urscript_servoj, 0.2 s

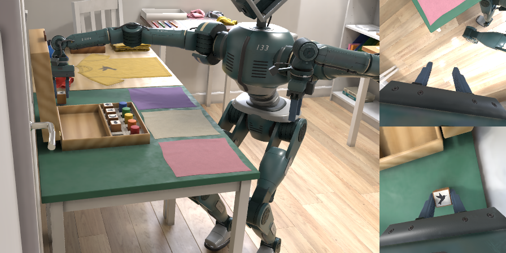R joints 95 63 -112 30 -55 81 -87, 484 -631 800, 21 24 -95, 77 -64 0, 36. L joints 130 70 -109 116 -70 101 -34, 368 315 955, 0 0 -100, -98 -17 0, 50. Torso joints 249. Base. Camera 1737 826 1525, -76 -50 -41, -57 82 6
servoj([1.6522, 1.1061, -1.9554, 0.5321, -0.9552, 1.4201, -1.5183]) # right
rq_move(172) # right
servoj([2.2605, 1.2181, -1.8939, 2.0235, -1.2168, 1.7617, -0.5938]) # left
rq_move(140) # left
set_torso([0.249])
set_base([0.000, 0.000, 0.0000])

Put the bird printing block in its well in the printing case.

servoj([1.7889, 1.1970, -1.9788, 0.7348, -1.0533, 1.4178, -1.3572]) # right
rq_move(178) # right
servoj([2.2610, 1.2189, -1.8936, 2.0245, -1.2167, 1.7619, -0.5934]) # left
set_base([0.000, 0.000, 0.0005])
